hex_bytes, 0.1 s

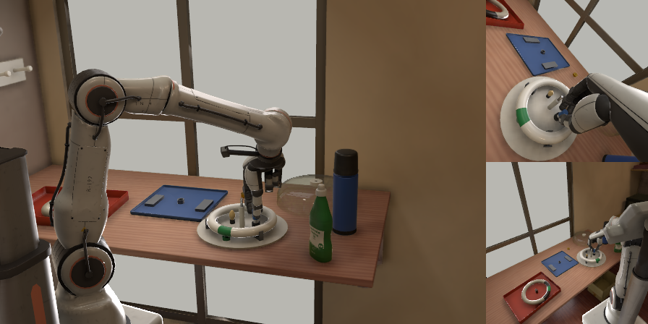R 15 600 1403, -1 100 -1, -14 1 99, 7, tips 21 53 177, 34 82 178, 9 81 178, -15 61 80, -31 60 72. Base. Camera 1433, -1 31 95, 100 3 0

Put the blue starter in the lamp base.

80280081E800800800FFF800800800800800800800800800800800800800800800800800800
